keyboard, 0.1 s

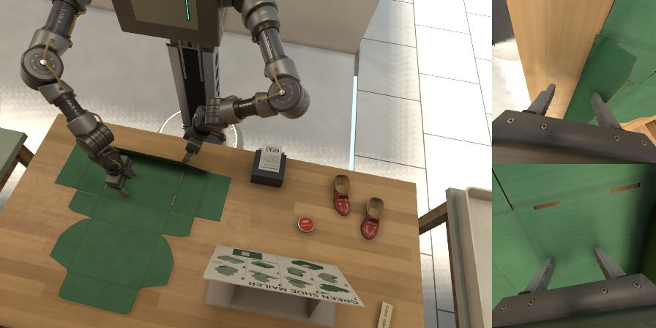R -378 1127 501, 13 99 -3, 18 0 98, 76. L -164 1075 612, -40 91 -12, -17 -21 -96, 69. Base. Camera 1144, 4 88 47, 100 -5 0

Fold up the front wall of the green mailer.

L> a10 w1 x17
